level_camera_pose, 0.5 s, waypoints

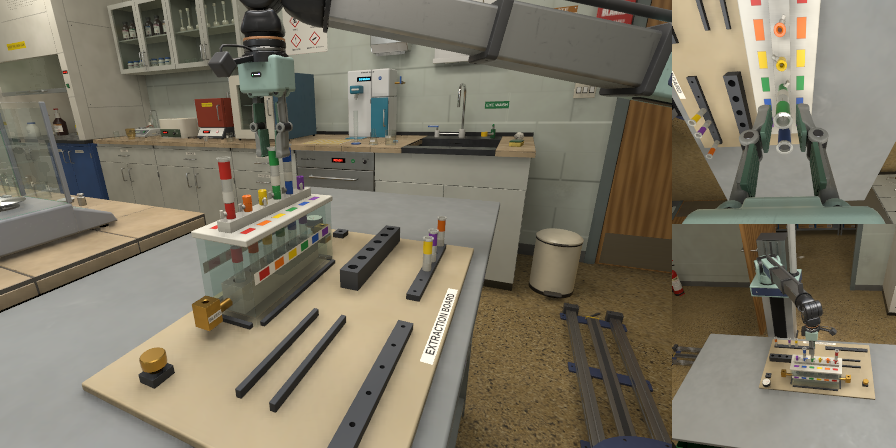R -106 70 602, -1 100 0, -89 -1 45, 26. Base. Camera 1193, -1 32 95, 100 3 0
R474518401499600500411499545026 B500500500

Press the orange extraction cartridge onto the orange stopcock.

R483506404499600500411499545030
